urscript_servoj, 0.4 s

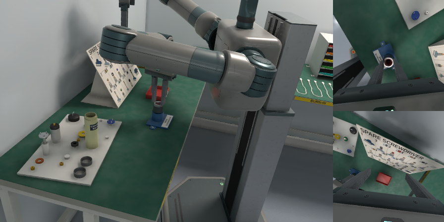R joints 117 60 -90 110 -69 107 -127, 507 -362 326, 0 0 -100, 0 -100 0, 128. L joints 100 1 -99 126 -87 77 0, 341 -80 104, -1 0 -100, 83 -55 0, 35. Torso joints 612. Camera 440 1066 701, -10 -87 -49, -99 7 8
servoj([2.0366, 1.0476, -1.5638, 1.9113, -1.2049, 1.8736, -2.2202]) # right
rq_move(0) # right
servoj([1.7489, 0.0184, -1.7270, 2.1956, -1.5145, 1.3382, 0.0018]) # left
rq_move(185) # left
set_torso([0.612])

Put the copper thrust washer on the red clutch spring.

servoj([2.0371, 1.0461, -1.5637, 1.9109, -1.2045, 1.8740, -2.2191]) # right
servoj([1.8179, 0.1142, -1.6525, 2.1759, -1.3971, 1.3832, -0.1194]) # left
